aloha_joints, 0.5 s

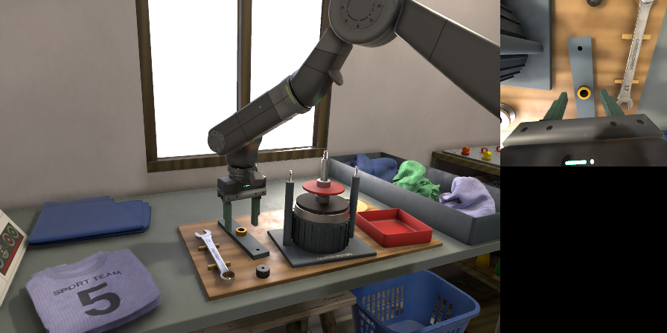R joints -29 70 52 0 58 29, 675 268 53, 0 0 -100, -1 100 0, 62. Torso joints 501. Base. Camera -19 618 423, 85 -45 -28, -47 -88 2
[-0.509, 1.225, 0.908, -0.002, 1.007, 0.505, 0.56, 0.501, 0.000, 0.000, 0.000]

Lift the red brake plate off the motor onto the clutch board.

[-0.482, 1.004, 1.043, -0.001, 1.091, 0.539, 0.41, 0.501, 0.000, 0.000, 0.000]
